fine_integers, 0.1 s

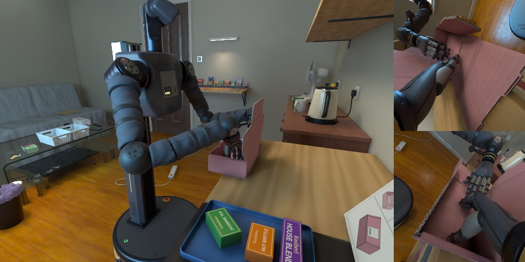R 438 -51 766, 1 2 -100, 6 100 2, 89, tips 15 -6 124, 21 99 125, 4 98 126, -12 99 122, -28 99 105. L 500 150 741, 48 -24 -84, 30 95 -9, 28, tips 55 -104 74, 26 -141 100, 5 -154 102, -18 -145 97, -40 -123 85. Base. Camera 631 -799 1154, -41 86 -31, 91 43 -1
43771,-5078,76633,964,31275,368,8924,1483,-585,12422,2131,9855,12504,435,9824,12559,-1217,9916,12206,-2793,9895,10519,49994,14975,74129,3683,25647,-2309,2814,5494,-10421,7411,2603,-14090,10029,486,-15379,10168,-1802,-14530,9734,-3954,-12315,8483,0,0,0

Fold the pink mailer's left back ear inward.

43702,-5208,75381,982,31401,410,7425,1640,84,12546,2137,9822,12549,394,10160,12581,-1212,9934,12203,-2791,9916,10553,50209,14974,74031,3669,25674,-2282,2801,5540,-10460,7456,2703,-14290,9729,496,-15379,10169,-1811,-14508,9734,-4029,-12301,8490,3,0,3
